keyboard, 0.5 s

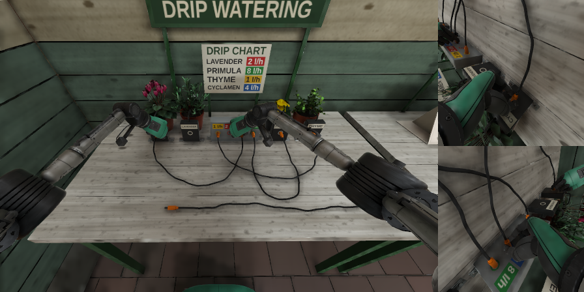R 102 476 574, 24 74 63, -94 35 -6, 3, tips 16 35 124, 16 61 125, 7 45 62, -10 43 56, -22 42 50. L -279 477 571, -35 70 62, -88 -47 3, 4, tips 15 -33 124, 16 -59 126, 7 -45 63, -10 -43 56, -22 -42 51. Base. Head 0 40. Camera 538, 0 69 72, 100 0 0

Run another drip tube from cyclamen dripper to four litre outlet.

R> d1 r5 s4 e2 z6 thumb 0 -6 0 index 0 4 0 middle 0 0 1 ring 0 -1 1 L> d2 r4 s2 i1 q2 z9 thumb 0 7 0 index -1 -8 0 middle 0 2 4 ring 0 1 4 little 0 1 2
